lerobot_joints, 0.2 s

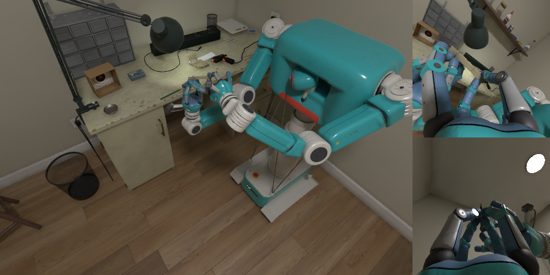R joints 52 -10 28 49 159 -95 112, 547 -192 1066, -9 -2 100, -38 93 -2, 0, tips 0 -9 123, 8 0 122, 0 5 120, -9 0 123. L joints 66 -1 -16 69 -81 63 -58, 495 -162 1079, -16 -99 2, -6 3 100, 4, tips 0 8 123, 75 0 122, 0 -9 122, -76 0 122. Torso joints 355. Camera 881 372 1540, -37 -52 -77, -82 57 1
{"right_j1.pos": 52.2, "right_j2.pos": -10.4, "right_j3.pos": 28.5, "right_j4.pos": 49.4, "right_j5.pos": 159.4, "right_j6.pos": -94.5, "right_j7.pos": 112.0, "right_grip.pos": 0, "right_thumb_x.pos": 0.0, "right_thumb_y.pos": -8.9, "right_thumb_z.pos": 122.7, "right_index_x.pos": 8.3, "right_index_y.pos": 0.0, "right_index_z.pos": 122.5, "right_middle_x.pos": 0.0, "right_middle_y.pos": 4.9, "right_middle_z.pos": 120.0, "right_ring_x.pos": -9.4, "right_ring_y.pos": 0.0, "right_ring_z.pos": 122.7, "left_j1.pos": 65.8, "left_j2.pos": -1.2, "left_j3.pos": -15.7, "left_j4.pos": 68.7, "left_j5.pos": -81.3, "left_j6.pos": 63.2, "left_j7.pos": -57.8, "left_grip.pos": 3, "left_thumb_x.pos": 0.0, "left_thumb_y.pos": 8.1, "left_thumb_z.pos": 123.0, "left_index_x.pos": 75.0, "left_index_y.pos": 0.0, "left_index_z.pos": 121.7, "left_middle_x.pos": 0.0, "left_middle_y.pos": -9.5, "left_middle_z.pos": 122.1, "left_ring_x.pos": -75.6, "left_ring_y.pos": 0.0, "left_ring_z.pos": 122.0, "t1.pos": 354.8}

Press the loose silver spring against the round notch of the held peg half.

{"right_j1.pos": 52.2, "right_j2.pos": -10.4, "right_j3.pos": 28.5, "right_j4.pos": 49.2, "right_j5.pos": 159.4, "right_j6.pos": -94.8, "right_j7.pos": 111.9, "right_grip.pos": 2, "right_thumb_x.pos": 0.0, "right_thumb_y.pos": -9.2, "right_thumb_z.pos": 122.3, "right_index_x.pos": 9.2, "right_index_y.pos": 0.0, "right_index_z.pos": 122.1, "right_middle_x.pos": 0.0, "right_middle_y.pos": 6.3, "right_middle_z.pos": 120.0, "right_ring_x.pos": -10.7, "right_ring_y.pos": 0.0, "right_ring_z.pos": 122.6, "left_j1.pos": 65.8, "left_j2.pos": -1.3, "left_j3.pos": -15.6, "left_j4.pos": 68.6, "left_j5.pos": -81.3, "left_j6.pos": 63.2, "left_j7.pos": -57.9, "left_grip.pos": 0, "left_thumb_x.pos": 0.0, "left_thumb_y.pos": -9.8, "left_thumb_z.pos": 111.2, "left_index_x.pos": 75.1, "left_index_y.pos": 0.0, "left_index_z.pos": 121.6, "left_middle_x.pos": 0.0, "left_middle_y.pos": 12.7, "left_middle_z.pos": 107.9, "left_ring_x.pos": -75.5, "left_ring_y.pos": 0.0, "left_ring_z.pos": 122.1, "t1.pos": 354.8}
